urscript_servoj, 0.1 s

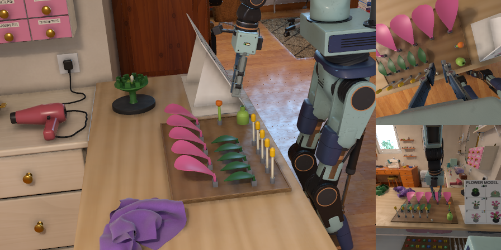R joints -70 35 -37 121 31 25 15, 400 256 949, 19 -1 -98, -6 -100 0, 22. Torso joints 440. Base. Camera 650 1708 1527, -6 -90 -42, -99 10 -7
servoj([-1.2254, 0.6122, -0.6431, 2.1098, 0.5478, 0.4353, 0.2657])
rq_move(214)
set_torso([0.440])
set_base([0.000, 0.000, 0.0000])

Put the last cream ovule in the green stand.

servoj([-1.2965, 0.5936, -0.6100, 2.1583, 0.5415, 0.3978, 0.2819])
set_base([0.000, 0.000, -0.0001])
